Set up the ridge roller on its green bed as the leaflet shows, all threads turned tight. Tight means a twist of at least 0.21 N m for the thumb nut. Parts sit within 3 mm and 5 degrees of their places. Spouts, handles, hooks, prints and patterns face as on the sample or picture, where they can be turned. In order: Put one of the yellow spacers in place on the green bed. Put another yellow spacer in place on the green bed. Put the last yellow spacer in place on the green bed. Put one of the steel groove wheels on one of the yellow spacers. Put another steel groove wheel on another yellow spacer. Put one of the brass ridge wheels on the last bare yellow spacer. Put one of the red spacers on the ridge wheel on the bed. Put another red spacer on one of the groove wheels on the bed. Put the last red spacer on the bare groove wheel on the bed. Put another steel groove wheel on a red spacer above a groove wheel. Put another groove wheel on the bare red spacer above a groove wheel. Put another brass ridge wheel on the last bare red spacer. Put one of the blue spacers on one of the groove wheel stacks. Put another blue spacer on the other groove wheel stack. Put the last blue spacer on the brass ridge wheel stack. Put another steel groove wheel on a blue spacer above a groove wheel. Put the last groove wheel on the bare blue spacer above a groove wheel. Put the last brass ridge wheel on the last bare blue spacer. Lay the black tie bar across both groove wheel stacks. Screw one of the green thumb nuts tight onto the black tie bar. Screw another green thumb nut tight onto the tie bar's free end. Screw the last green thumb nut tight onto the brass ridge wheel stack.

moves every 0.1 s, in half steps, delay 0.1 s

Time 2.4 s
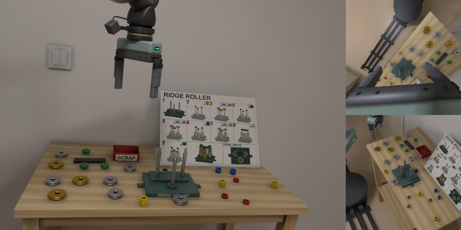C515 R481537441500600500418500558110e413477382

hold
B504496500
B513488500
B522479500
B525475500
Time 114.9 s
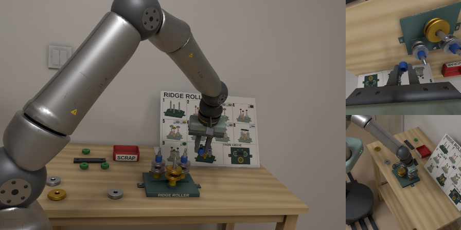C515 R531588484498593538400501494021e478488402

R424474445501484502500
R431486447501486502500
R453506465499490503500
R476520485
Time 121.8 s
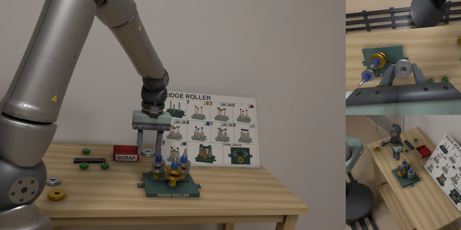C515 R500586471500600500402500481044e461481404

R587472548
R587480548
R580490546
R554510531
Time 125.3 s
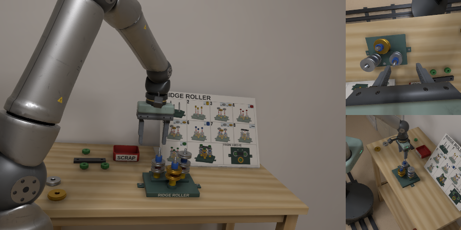C515 R489586478501600500402501481064e456481405

R398526482
R400526482
R400526482
R400526482
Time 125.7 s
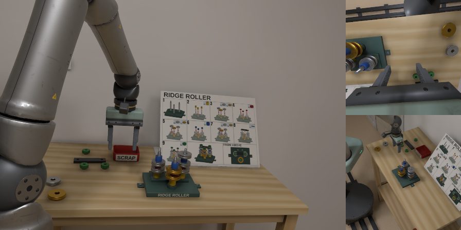C515 R463592473501600500402501481064e449479402

R398526482
R397526480
R400528482
R402530481
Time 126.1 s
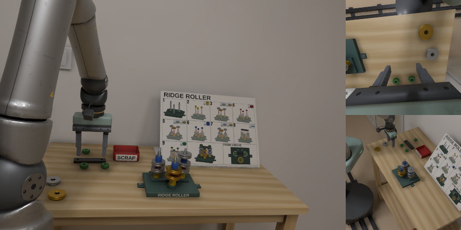C515 R443598469501600500402501481064e443478402

R404538482
R414546486
R443546491
R473538496
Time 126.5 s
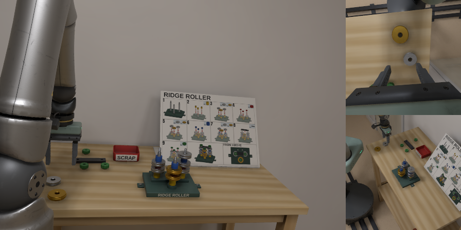C515 R423607465501600500402501481064e439480409

R491522499
hold
hold
R502500499
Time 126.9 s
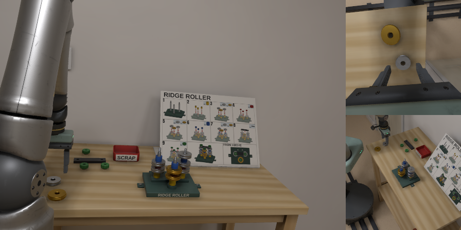C515 R421611465500600500402500481064e439481411

R502502499
R500514500
R501528502
R501534502
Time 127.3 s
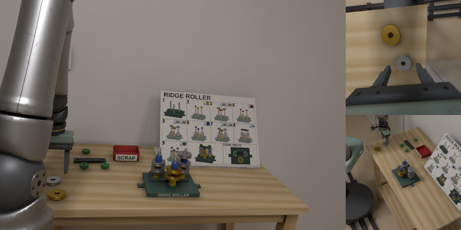C515 R421613464500600500402500481064e439482414

R500532500
R500524500
R502516499
hold
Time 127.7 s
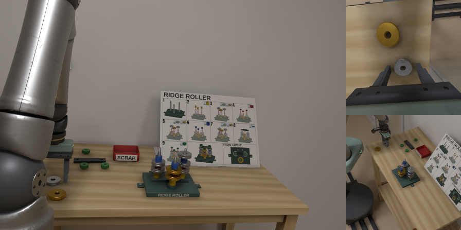C515 R422619465500600500402500481064e439485419

hold
R500500500500500500470
hold
hold
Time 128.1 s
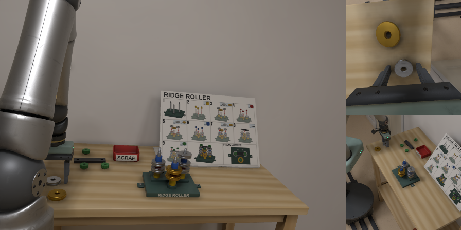C515 R422620465500600500402500481050e439485419

hold
hold
hold
R511480501
R527460504
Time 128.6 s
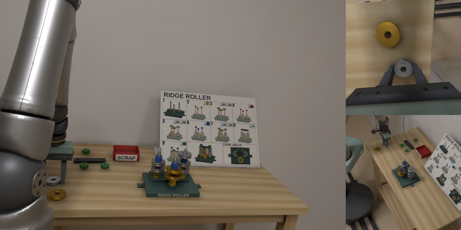C515 R423618465500600500402500481045e440484418

R554452510
R579452517
R591454517
R593458516
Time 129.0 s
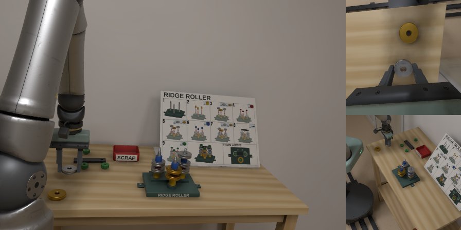C515 R441606468500600500402500481045e445480409

R594460518
R594462518
R593462516
R593460516
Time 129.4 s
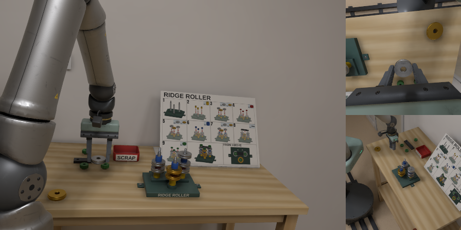C515 R459599472500600500402500481045e450480405

R594460518
R594462518
R596462518
R593462516
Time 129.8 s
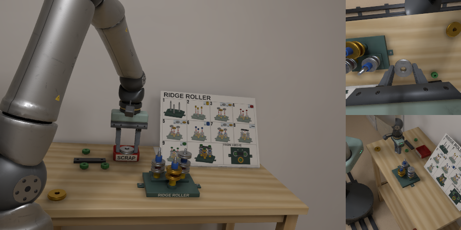C515 R481590476500600500402500481045e456481405

R591464517
R587472516
R567488512
R540504508
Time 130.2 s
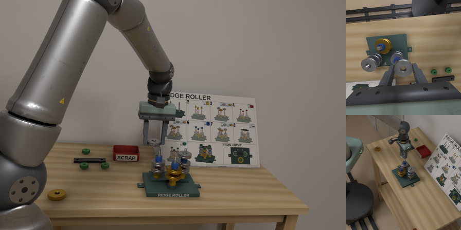C515 R499584480500600500402500481045e463484408

R518506503
hold
R500498500
hold
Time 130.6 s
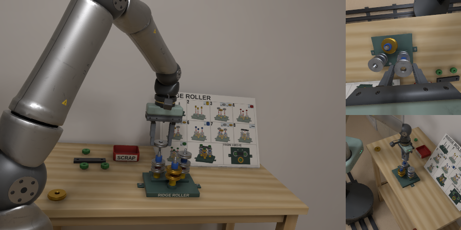C515 R501585480500600500402500481045e465484409

R500500500
R500508500
R498516501
R498520501
